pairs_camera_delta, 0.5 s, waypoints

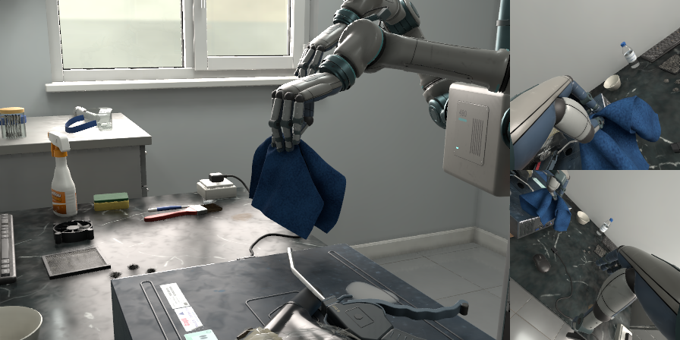R 164 -200 1247, 0 97 23, -87 11 -48, 93, tips 15 -10 122, 21 103 119, 4 105 123, -13 105 119, -28 101 98. L 46 -47 927, -25 96 13, 86 15 49, 2, tips 15 -38 120, 22 -56 121, 4 -55 125, -13 -48 120, -28 -50 106. Camera 469, 0 -97 -23

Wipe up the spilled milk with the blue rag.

R: position x=+0 y=+0 z=+0 rotation rx=+0.1 ry=+0.0 rz=+0.0 | L: position x=+55 y=+27 z=-108 rotation rx=+0.6 ry=-17.5 rz=-6.4 grip=-2 thumb thumb_x=+7 thumb_y=-39 thumb_z=-25 index index_x=-3 index_y=+27 index_z=-14 middle middle_x=+2 middle_y=+19 middle_z=-10 ring ring_x=+0 ring_y=+1 ring_z=+0 little little_x=+0 little_y=+0 little_z=+0
